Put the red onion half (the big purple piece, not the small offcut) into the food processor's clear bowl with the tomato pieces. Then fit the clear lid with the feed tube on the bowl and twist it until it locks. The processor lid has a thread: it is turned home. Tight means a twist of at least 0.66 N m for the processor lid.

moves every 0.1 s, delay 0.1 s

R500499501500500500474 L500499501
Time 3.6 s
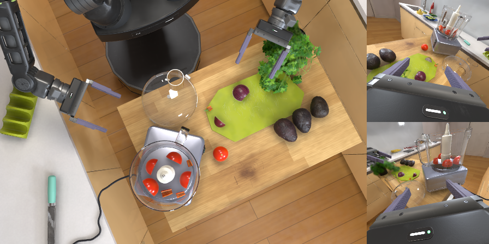C583 R444755289586538466467492406110e387680380 L559756325462548421408494540110e537680434

R507498502501499501500
R517497505501497502500
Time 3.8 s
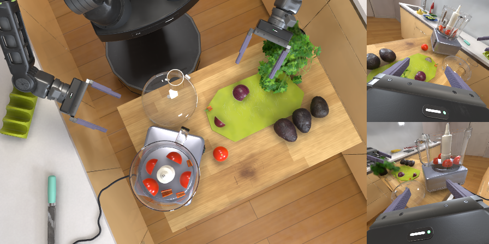C583 R444755289586539467467492406110e387680380 L559756325462548421408493540110e537680434

R529497507502495503500
R540496510504494503500
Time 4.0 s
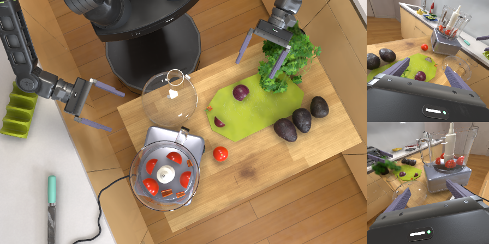C583 R449754290586540470470492405110e387680381 L559755325462548421408494540110e537680434

R546496511504493504500
R547495511503493505500
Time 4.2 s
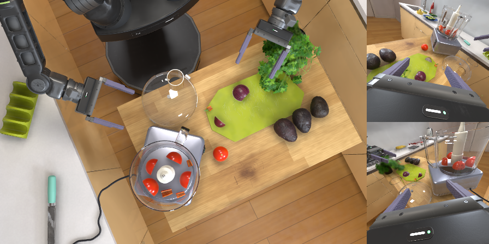C583 R459753292587544476475495403108e388679380 L559756325462548421408494540110e537680434

R548496512503493504500
R548497513503493504500
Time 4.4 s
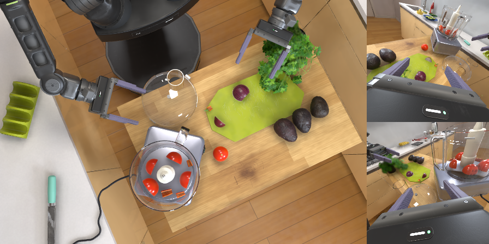C583 R469752294586548481481496402090e389679378 L559756325462548421408494540110e537680434

R548499512502492504500
R548500512502492503500
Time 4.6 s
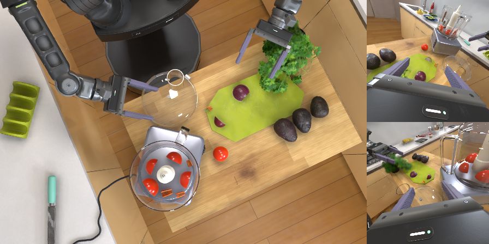C583 R480752297585551488487498401084e392679375 L559756325462548421408494540110e537680434

R548501512502493502500
R547502513501493502500
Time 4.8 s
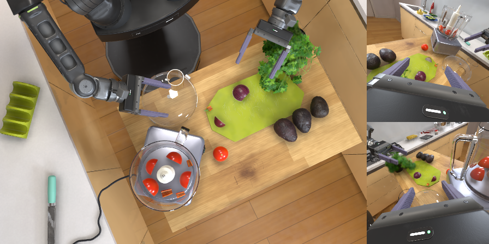C583 R491753299585553494493500400084e395679370 L559756325462548421408494540110e537680435

R547505513500492502500
R547507512500492502500
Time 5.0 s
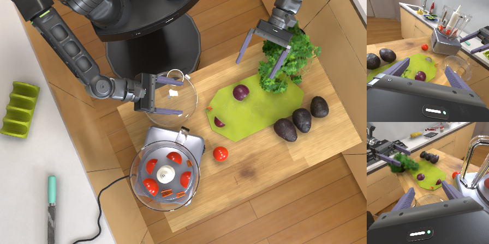C583 R502753302584555499499501400084e399679366 L559756325462548421408494540110e537680435

R547509512500492501500
R546511513500491500500
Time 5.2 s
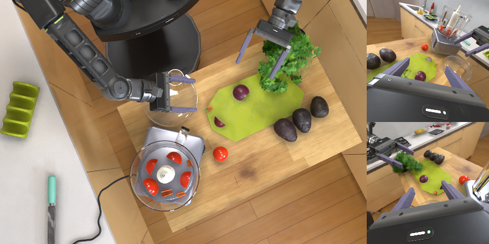C583 R513755304583556505505501400084e405680360 L559756325462548421408494540110e537680435

R545513512500491500500
R545515511499491500500
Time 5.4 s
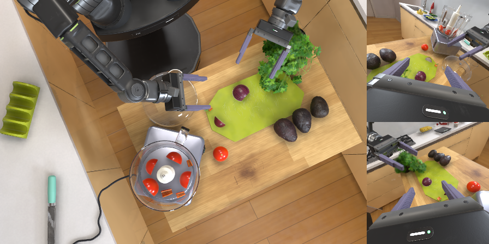C583 R523758307582556511513501401084e412682355 L559756325462548421408494540110e537680435

R543519510499492500500
R540522509499492500500
